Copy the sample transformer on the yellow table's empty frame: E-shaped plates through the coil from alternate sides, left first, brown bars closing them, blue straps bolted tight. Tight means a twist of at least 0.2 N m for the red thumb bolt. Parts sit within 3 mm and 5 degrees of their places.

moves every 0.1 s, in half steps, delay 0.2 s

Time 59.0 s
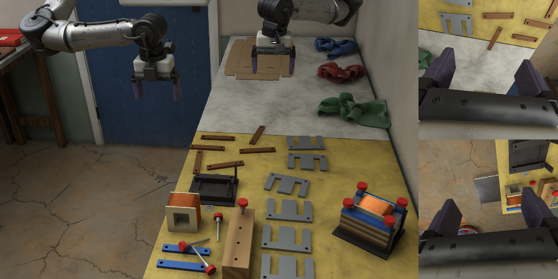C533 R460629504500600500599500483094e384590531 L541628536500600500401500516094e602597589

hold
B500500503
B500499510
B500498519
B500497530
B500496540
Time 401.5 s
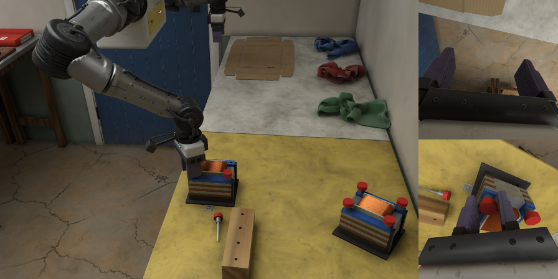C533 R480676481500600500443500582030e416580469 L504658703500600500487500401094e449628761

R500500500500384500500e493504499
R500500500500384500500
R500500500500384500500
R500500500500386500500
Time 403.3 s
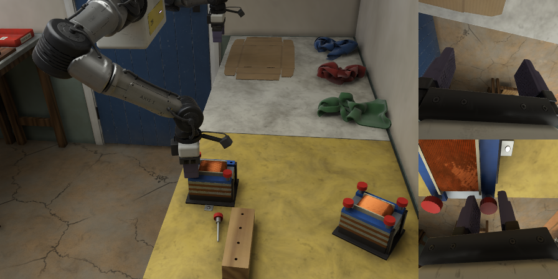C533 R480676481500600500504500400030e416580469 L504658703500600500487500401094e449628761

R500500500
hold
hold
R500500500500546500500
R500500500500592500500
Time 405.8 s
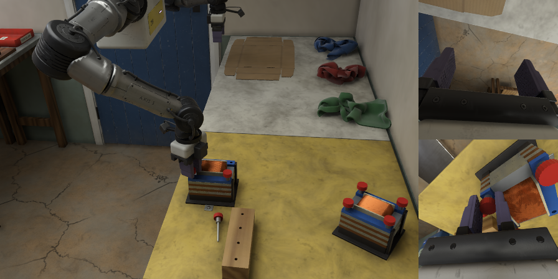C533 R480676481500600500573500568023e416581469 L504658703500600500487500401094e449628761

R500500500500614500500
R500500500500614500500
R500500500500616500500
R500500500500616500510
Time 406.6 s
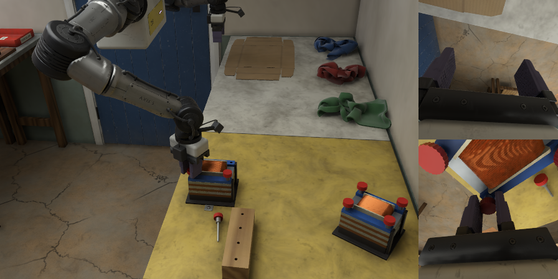C533 R480676481500600500564500423029e415582469 L504658703500600500487500401094e450629761

hold
hold
R500500500500500500500
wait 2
R500500500500454500500
R500500500500408500500
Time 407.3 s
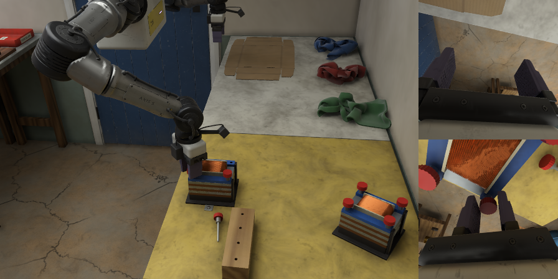C533 R480676481500600500554500416030e416581469 L504658703500600500487500401094e450629762

R500500500500386500500
R500500500500386500500
R500500500500386500500
R500500500500384500500
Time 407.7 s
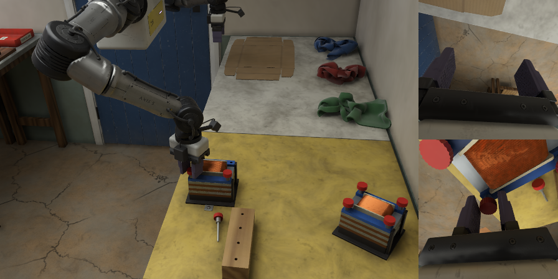C533 R480676481500600500593500463030e416581469 L504658703500600500487500401094e450629762

R500500500500384500500
R500500500500386500500
R500500500500386500500
R500500500500386500500
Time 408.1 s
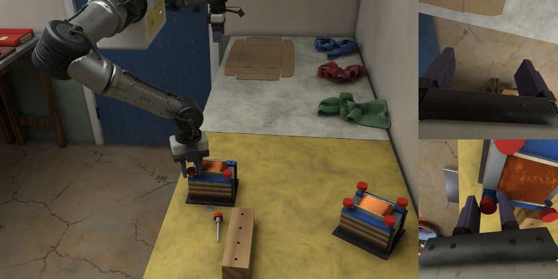C533 R480676481500600500591500542030e416581469 L504658703500600500487500401094e450629762

R500500500500384500500
R500500500500384500500
R500500500500386500500e497504499
R500500500500386500500
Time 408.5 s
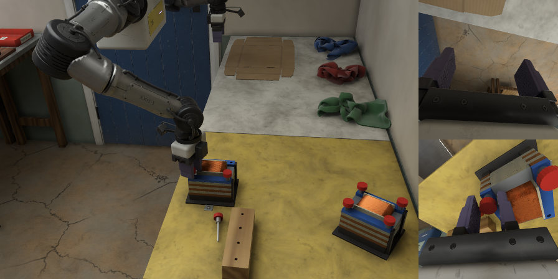C533 R480676481500600500531500595030e416580469 L504658703500600500487500401094e450629762

R500500500500386500500
R500500500500386500500
R500500500499386498500
R500500500499384498500
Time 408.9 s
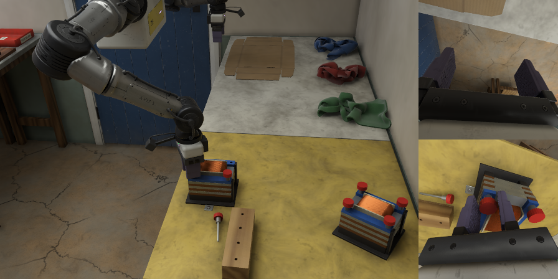C533 R480676481500600500452500588030e416581469 L504658703500600500487500401094e450629761

R500500500500384500500
R500500500498386501500
R500500500500384500500
R500500500500384500500
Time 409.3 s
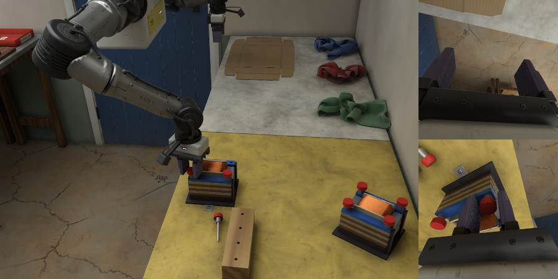C533 R481676481500600500403500524030e416580469 L504658703500600500487500401094e450629761

R500500500500386500500
R500500500500386500500
R500500500500384500500e493504499
R500500500500386500500
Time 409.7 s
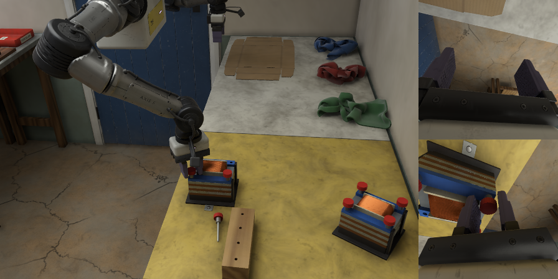C533 R480676481500600500416500446030e417580469 L504658703500600500487500401094e450629761

R500500500500386500500
R500500500500392500500
R500500500500430500500
R500500500500472500500
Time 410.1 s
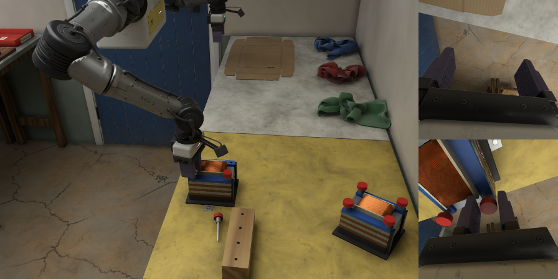C533 R480676481500600500482500402030e416581469 L504658703500600500487500401094e449628761

hold
R500500500500500500470
hold
R500500500
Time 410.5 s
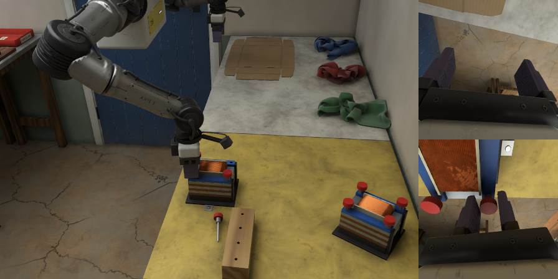C533 R480676481500600500504500400030e416581469 L504658703500600500487500401094e449628761

hold
hold
hold
hold
hold
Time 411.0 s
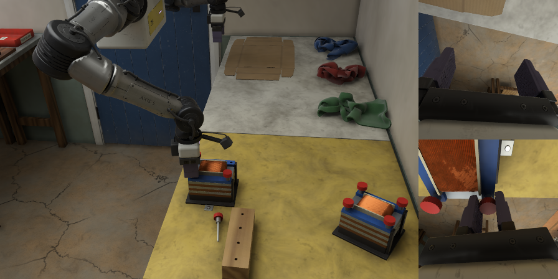C533 R480676481499600500504500400023e416581469 L504658703500600500487500401094e449628761

R500500500500542500500
R500500500499584498500
R500500500499604498500
R500500500500604500500
R500500500500604500500
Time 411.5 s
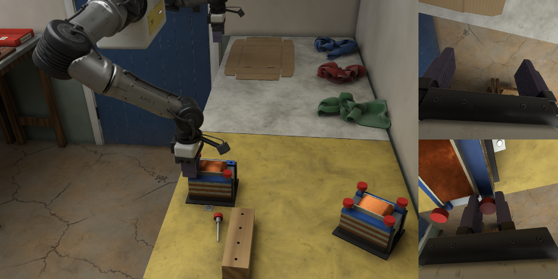C533 R480676481500600500458500409023e416581469 L504658703500600500487500401094e449628761

R500500500500604500500
R500500500500604500500
R500500500500602500500
R500500500500604500500
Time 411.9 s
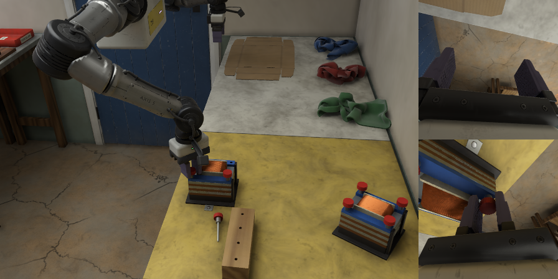C533 R480676481500600500408500461023e416581469 L504658703500600500487500401094e449628761

R500500500500604500500
R500500500500604500500
R500500500500604500500
R500500500500604500500
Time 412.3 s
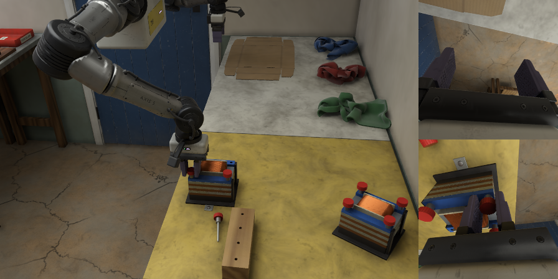C533 R480676481500600500406500534023e417581469 L504658703500600500487500401094e449628761

R500500500500604500500
R500500500500604500500
R500500500500604500500
R500500500500604500500e496504500
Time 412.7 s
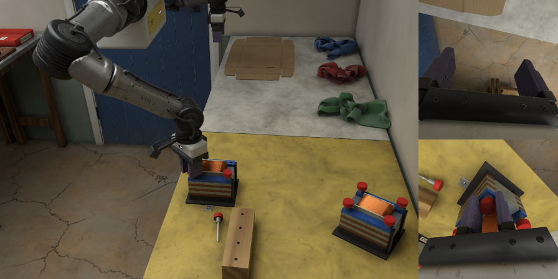C533 R480676481500600500453500589023e417581469 L504658703500600500487500401094e449628761

R500500500500602500500
R500500500500594500500
R500500500500586500500
R500500500500582500500
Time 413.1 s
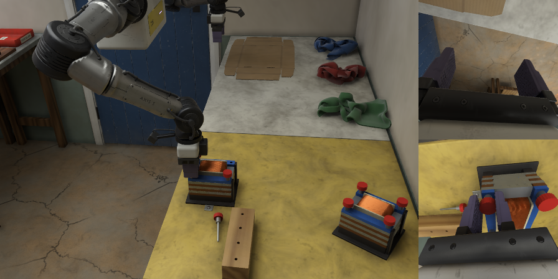C533 R480676481500600500522500597023e416581469 L504658703500600500487500401094e450629762

R500500500500582500500
R500500500500582500500
R500500500500582500500
R500500500500580500500
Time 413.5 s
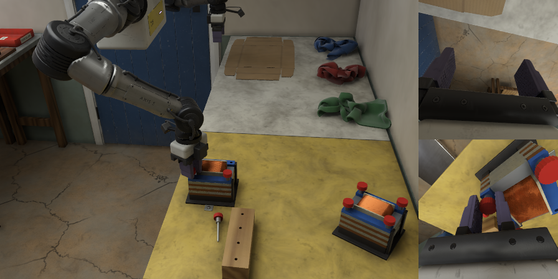C533 R480676481500600500572500569023e416581469 L504658703500600500487500401094e450629762

R500500500500582500500
R500500500500584500500
R500500500500584500500
R500500500500582500500
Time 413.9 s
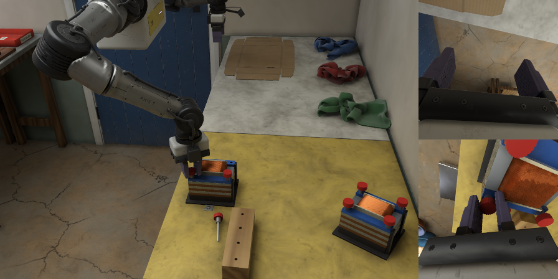C533 R480676481500600500598500520024e416581469 L504658703500600500487500401094e450629761

R500500500500580500500
R500500500500582500500
R500500500500578500500
R500498500500550500500
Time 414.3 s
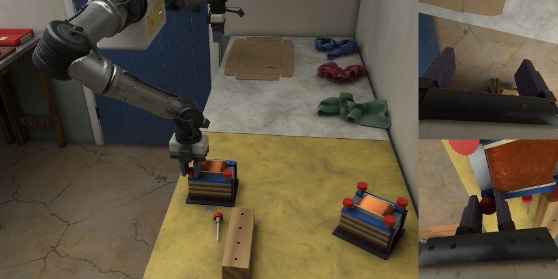C533 R480676481500600500593500464024e416581469 L504658703500600500487500401094e450629761

R500498500500520500500
hold
hold
R500500500500502500500
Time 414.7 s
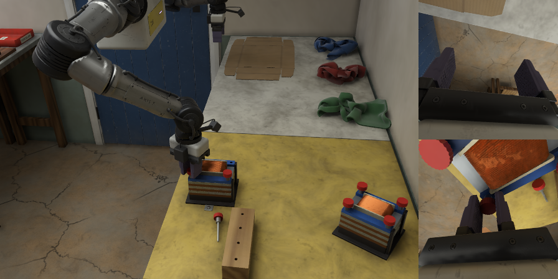C533 R480676481500600500583500445023e416581469 L504658703500600500487500401094e450629761

R500500500500502500511
hold
hold
hold
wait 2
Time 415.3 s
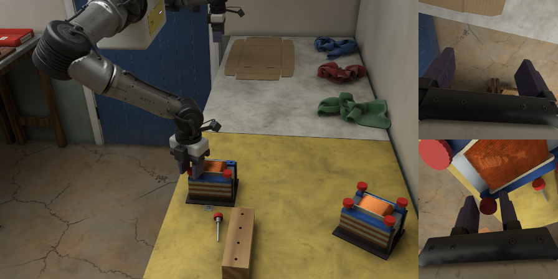C533 R480676481500600500583500444034e416581469 L504658703500600500487500401094e450629761

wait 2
R500494500
R500486500e489500500
R502472499502498499500
R505464496502494499497
R512466483504488498500
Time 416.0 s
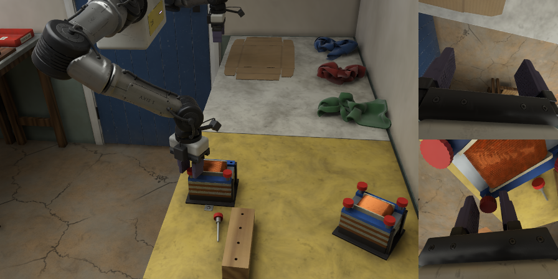C533 R480675481500600500583500444034e414580470 L504658703500600500487500401094e450629761

R524474471506480495500
R536490458511474495500
R541508451513470494500
R543530450515468495500
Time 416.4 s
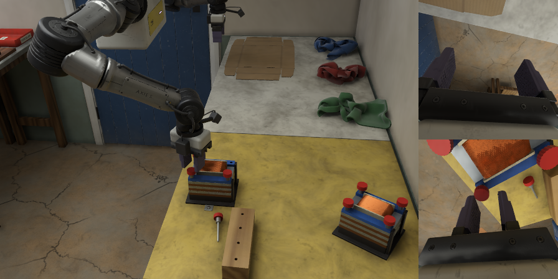C533 R484668477502600504588500453031e414580470 L504658703500600500487500401094e450629761

R538546454514466496500
R533562461514468496500
R528570465514468496500
R524568470512472497500
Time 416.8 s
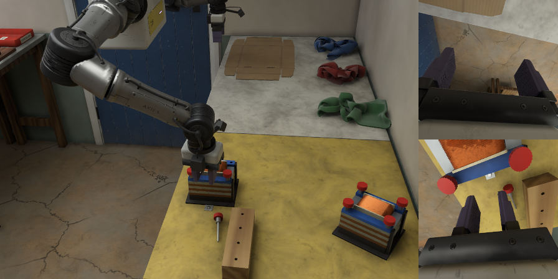C533 R492675467503599515597501475031e423589469 L504658703500600500487500401094e450629761

R522560475508476499500
R514542483505482498500
R508526490504488498500
R504510494 L500500500
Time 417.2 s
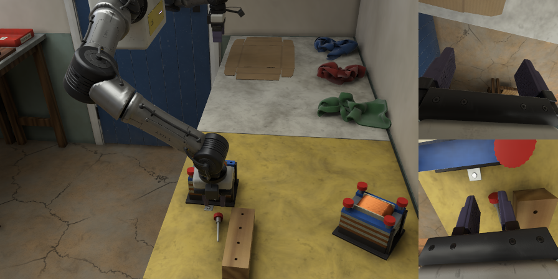C533 R497688461501597524600501493031e432599469 L504658703500600500487500401094e450629761

hold
R500500500
hold
hold
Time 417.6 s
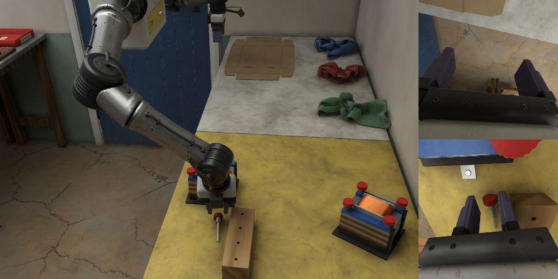C533 R498690460501597525600500497031e433600470 L504658703500600500487500401094e450629761

hold
R500506500
R500512500
R500522500
R500528500
R500528500
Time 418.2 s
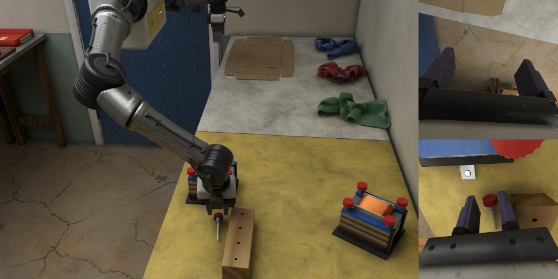C533 R498692460501597525600500497031e434602470 L504658703500600500487500401094e450629761

R500524500
R500518500
R500512500
hold
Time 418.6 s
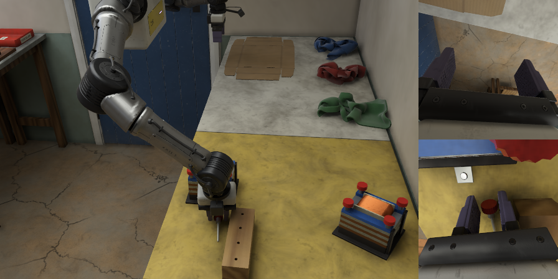C533 R498698460501597525600500497031e435605470 L504658703500600500487500401094e450629761

R500502500
R500500500500500500469
R500500500
hold
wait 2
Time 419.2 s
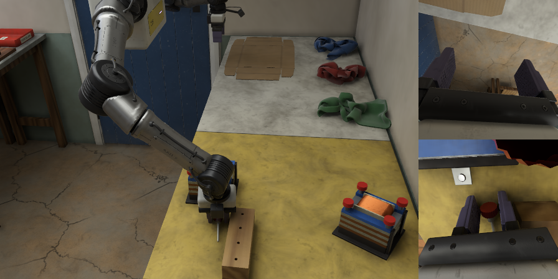C533 R498699460501597525600500497031e436605471 L504658703500600500487500401094e450629761

hold
hold
hold
R500494500
R500486500
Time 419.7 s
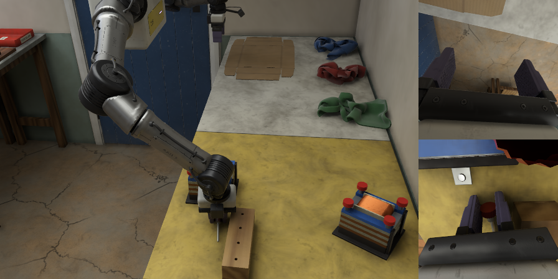C533 R498699460501597525600500497023e436605471 L504658703500600500487500401094e450629761

R500470500
R501456497
R504444498
R510438502
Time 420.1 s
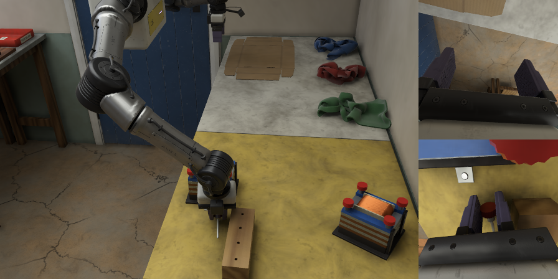C533 R498693460501597524600500497023e434602470 L504658703500600500487500401094e450629761

R526444510
R544454515e520492500
R570472523
R589486528502500499500
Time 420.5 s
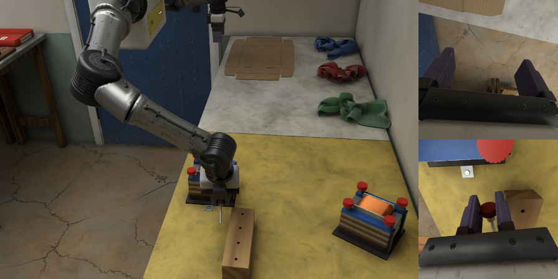C533 R502682461501597525600500497023e433598469 L504658703500600500487500401094e450629761

R592506529
R587516527
R570536523 L500500500
R554550517
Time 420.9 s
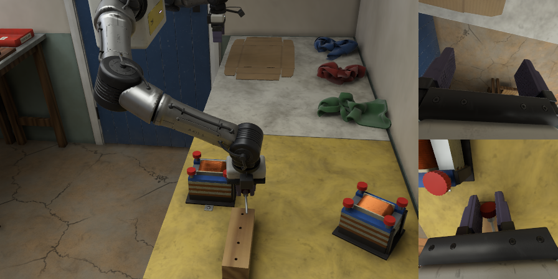C533 R521682467501597526600500497023e447605472 L504658703500600500487500401094e449628761

R534562511
R520560506
R511550504
R507534501
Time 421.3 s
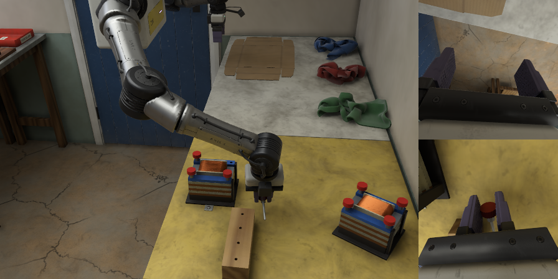C533 R529693470501597526600500497023e457614477 L504658703500600500487500401094e450628761

R503520501
R502510499500500500510
R500504500500500500508
hold
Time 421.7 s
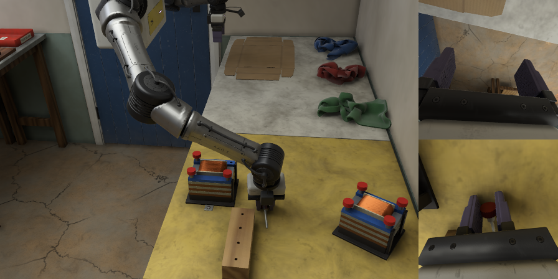C533 R530698470501597526600500497023e460617479 L504658703500600500487500401094e450628761

R500500500
hold
hold
hold
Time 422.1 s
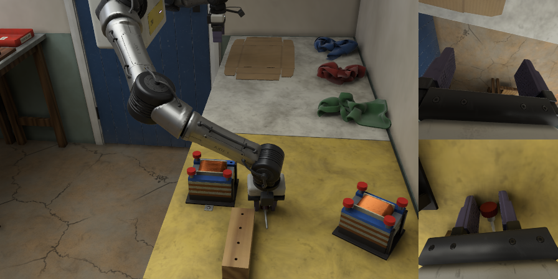C533 R530699470501597525600500497031e460617479 L504658703500600500487500401094e449628761

hold
R500492500
R500484500
R500472500500498500500
R500464500503492501506
R500468500504482500500
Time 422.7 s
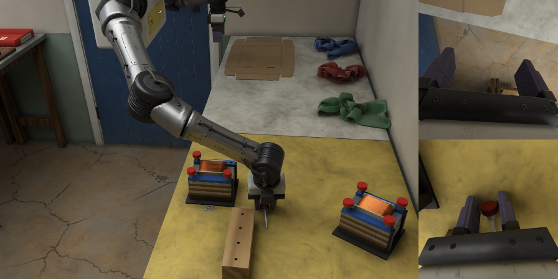C533 R530696470501597525600500497031e459615478 L504658703500600500487500401094e449628761

R498478501505470502500
R497488503508456503500
R497492503511444504500
R495494502513436505500e541502517
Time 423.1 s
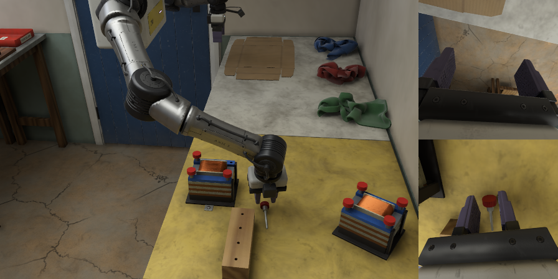C533 R530690470496596528599501513032e460614479 L504658703500600500487500401094e449628761

R495492502512430508500
R496492500510428508500
R496492500510428508500
R495492498509428511500
